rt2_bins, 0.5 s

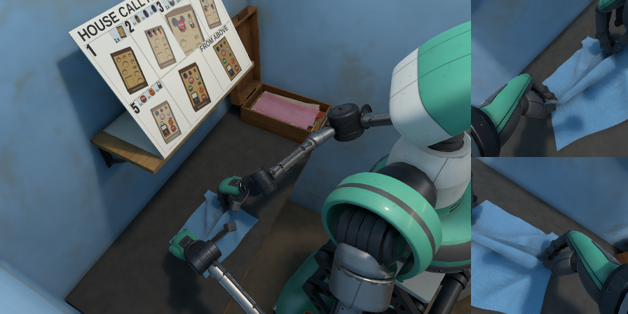R 454 204 22, 3 9 -100, 99 11 4, 0, tips 16 41 123, 23 50 124, 7 53 124, -10 43 56, -22 42 51. L 416 386 21, 5 -8 -100, -100 1 -5, 0, tips 14 -38 125, 24 -49 125, 7 -50 125, -10 -43 56, -22 -42 51. Base. Camera 28 568 912, 47 -45 -76, -72 -70 -3

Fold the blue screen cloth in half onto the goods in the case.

0 128 128 132 128 128 128 254 128 128 128 128 128 128 128 128 128 128 128 128 128 128 128 128 128 128 128 128 128 255 128 128 128 128 128 128 128 128 128 128 128 128 128 128 128 128 128 128
